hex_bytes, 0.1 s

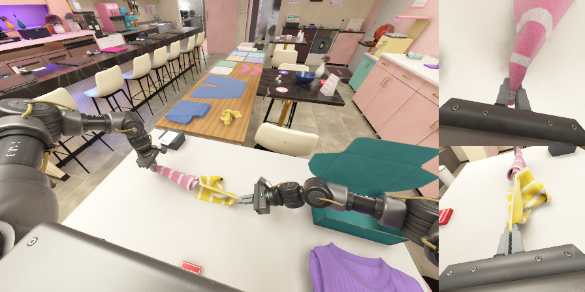R 91 613 281, -81 57 16, 19 0 98, 3. L -335 622 456, 2 100 -1, -20 0 -98, 12. Base. Head 15 45. Camera 675, 0 71 71, 100 0 0

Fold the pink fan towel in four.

800800800800800800FF97E47FE7FC800800800F19800800800800800
